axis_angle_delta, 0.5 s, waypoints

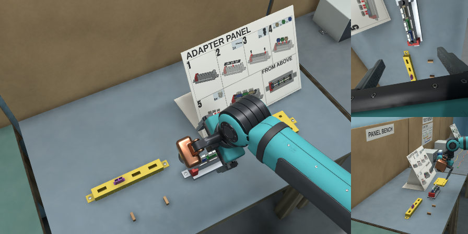R 514 151 183, 31 11 -94, -94 -10 -33, 110. Camera 124 390 965, 54 -20 -82, -34 -94 0

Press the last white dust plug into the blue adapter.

position: -1.2 -0.4 1.0; rotation: 0.25 -0.97 0.00 4.2
